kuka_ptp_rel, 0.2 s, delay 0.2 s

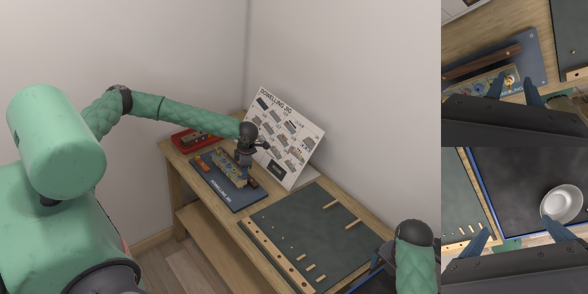R joints 59 49 -61 97 -109 97 -139, 812 -331 199, 0 0 -100, 0 -100 0, 110. L joints 66 55 -81 101 74 -81 14, 761 333 111, 0 0 -100, -54 -84 0, 40. Torso joints 795. Camera 71 -575 1210, 41 65 -65, 85 -53 1

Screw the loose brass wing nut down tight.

R: PTP_REL {A1 0.00, A2 -0.05, A3 -0.02, A4 -0.15, A5 0.00, A6 -0.03, A7 -0.09}
L: PTP_REL {A1 -0.09, A2 0.23, A3 0.04, A4 0.08, A5 0.02, A6 0.03, A7 -0.15}
L: GRIP(39.7)
